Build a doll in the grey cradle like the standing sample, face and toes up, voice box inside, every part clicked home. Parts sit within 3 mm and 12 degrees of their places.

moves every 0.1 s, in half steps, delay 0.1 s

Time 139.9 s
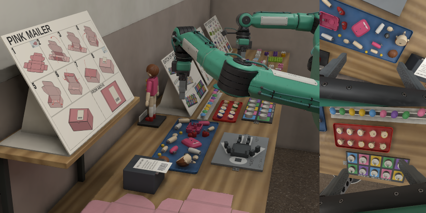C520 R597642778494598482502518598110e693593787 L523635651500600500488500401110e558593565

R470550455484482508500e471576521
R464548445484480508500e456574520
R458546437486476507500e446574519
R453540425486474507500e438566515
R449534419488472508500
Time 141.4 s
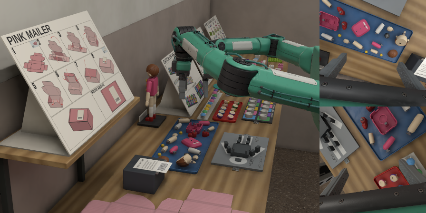C520 R562659716503594466425525561110e636615787 L523635651500600500488500401110e558592565

R484484439517468508500e430448470
R486484447517472508500e434446465
R487484456517474508500e444444465
R490484463519478507500e455440468
R493484471519480507500e462442468
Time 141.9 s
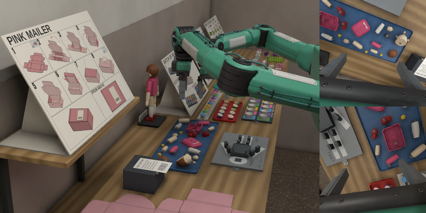C520 R558656703503598482410511543110e621600779 L523635651500600500488500401110e558593565

R496486479516482506500e467452469
R495486484515484505500e474454472
R495488489515488505500e478458474
R497490492512492504500e482466476
R500492493509492503500e488472482
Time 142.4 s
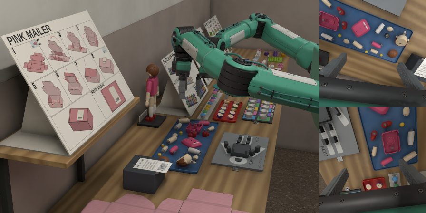C520 R556653699500600496405501532110e615588772 L523635651500600500488500401110e558592565

R499492496507494503500e490480485
R501494497506496501500e491488489
hold
hold
hold
hold
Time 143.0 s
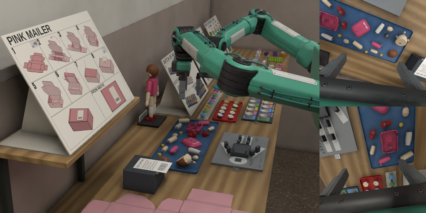C520 R556652699499600500404499529110e614585770 L523635651500600500488500401110e558592565

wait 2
R502496496
R504496495
hold
R503496498
hold
R502498499500500500460
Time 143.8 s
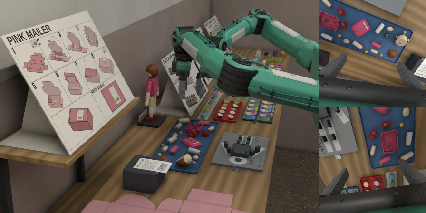C520 R556652699499600500404499529110e614585770 L523635651500600500488500401110e558592565

R494510499
R486526500
R469554501
R453578502e462532482
R446594505e456538476
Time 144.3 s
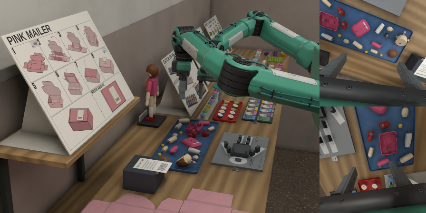C520 R551660699500600500404500529070e609590768 L523635651500600500488500401110e558592565

R444594506e455544475
R454578504e461542478
R468554502e476526485
R484528501499502503500
hold
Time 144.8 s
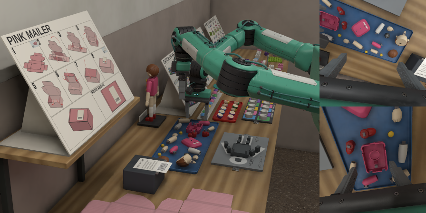C520 R539680701500600500404500529070e602597764 L523635651501600500488500401110e558593565

R501498497501500502500
hold
hold
R501506497
R499518496498500501500
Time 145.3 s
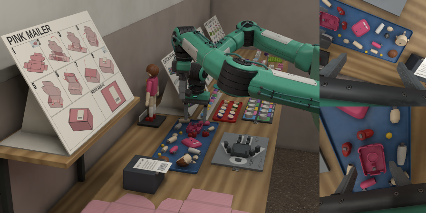C520 R539681701499600500404499529070e601598763 L523635651500600500488500401110e558593565

R499528496
R501532497
R501530497
R502526499501500502500
R502516499
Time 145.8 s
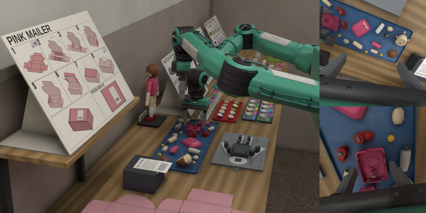C520 R538689700499600500404499529070e600602763 L523635651500600500488500401110e558593565

hold
hold
R502498499500500500460
R502498499500500500460
R502498499500500500490
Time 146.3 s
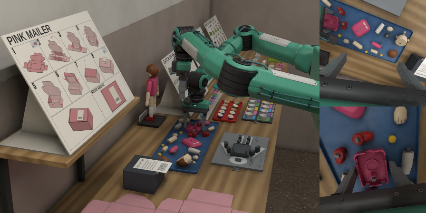C520 R538690700498600500404499529059e599603763 L523635651500600500488500401110e558593565

R501498497500500500490
R501498497500500500490
hold
R503498498
hold
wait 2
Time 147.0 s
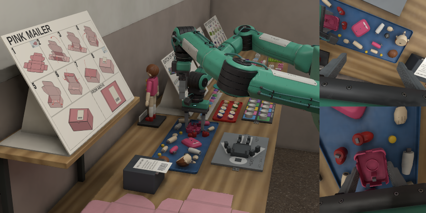C520 R538690700498600500404499529059e599603763 L523635651500600500488500401110e558593565

hold
R502478499
R506456494e506476501
R523440470
R545438441
R564458415
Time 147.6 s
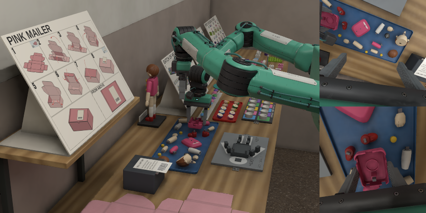C520 R543680694498600500404498529059e600597762 L523635651500600500488500401110e558592565

R577482399e471480464
R584498392e462486453
R585500389e456484440
R585500389
R584498392500500500500
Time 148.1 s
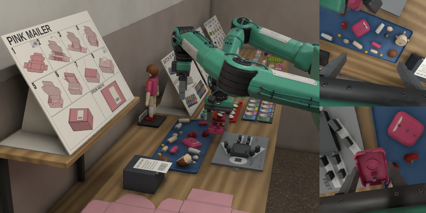C520 R564678667498600500404498529059e591591749 L523635651501600500488500401110e558593565

R582498396
R573500404
R553508432e467500435
R533516459
R515512483
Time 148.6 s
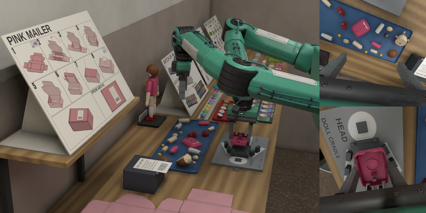C520 R579680646498600500404498529059e581590731 L523635651501600500488500401110e558592565

hold
hold
hold
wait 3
R501500502
hold
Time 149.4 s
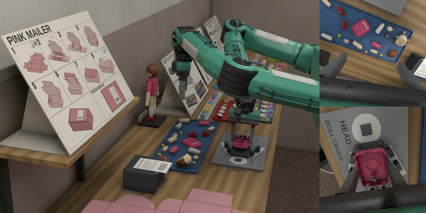C520 R580681645498600500404499529059e581591731 L523635651500600500488500401110e558593565

hold
hold
R501502497
R499508496
R501512494
R501510494
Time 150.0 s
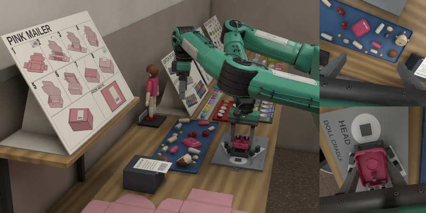C520 R580682645499600500404499530059e580592730 L523635651500600500488500401110e558593565

hold
R502502499
R502502499
R502504499
R502506499
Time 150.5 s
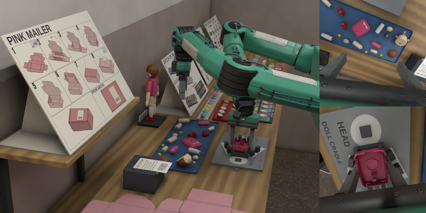C520 R579684645498600500404498529059e579593729 L523635651500600500488500401110e558593565

R502506499
hold
R502504499499500498500
hold
hold
